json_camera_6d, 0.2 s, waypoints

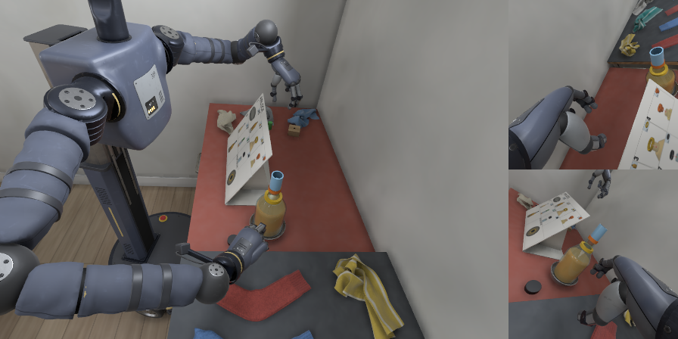R -12 209 710, 15 42 89, 52 -80 29, 73, tips 15 3 124, 24 90 126, 6 91 125, -10 40 66, -21 40 59. L 99 -235 908, -8 73 68, -82 -43 37, 50, tips 15 -15 124, 24 -79 125, 6 -79 125, -10 -40 66, -22 -39 60. Base. Camera 1572, 8 -72 -69
{"right": {"position": [-0.012, 0.209, 0.710], "rotation": [-0.839, -0.422, 0.342, 0.522, -0.802, 0.290], "gripper": 0.073, "thumb": [0.015, 0.003, 0.124], "index": [0.024, 0.090, 0.126], "middle": [0.006, 0.091, 0.125], "ring": [-0.010, 0.040, 0.066], "little": [-0.021, 0.040, 0.059]}, "left": {"position": [0.099, -0.235, 0.908], "rotation": [-0.562, 0.534, -0.632, -0.824, -0.434, 0.366], "gripper": 0.050, "thumb": [0.015, -0.015, 0.124], "index": [0.024, -0.079, 0.125], "middle": [0.006, -0.079, 0.125], "ring": [-0.010, -0.040, 0.066], "little": [-0.022, -0.039, 0.060]}, "base": [0.000, 0.000, 0.000]}

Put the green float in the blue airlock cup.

{"right": {"position": [-0.012, 0.209, 0.710], "rotation": [-0.839, -0.422, 0.343, 0.522, -0.802, 0.291], "gripper": 0.073, "thumb": [0.015, 0.003, 0.124], "index": [0.024, 0.090, 0.126], "middle": [0.006, 0.092, 0.125], "ring": [-0.010, 0.040, 0.066], "little": [-0.022, 0.040, 0.059]}, "left": {"position": [0.099, -0.290, 0.966], "rotation": [-0.532, 0.548, -0.645, -0.843, -0.419, 0.338], "gripper": 0.050, "thumb": [0.015, -0.014, 0.124], "index": [0.024, -0.080, 0.126], "middle": [0.006, -0.079, 0.125], "ring": [-0.010, -0.040, 0.066], "little": [-0.021, -0.039, 0.060]}, "base": [0.000, 0.000, 0.000]}
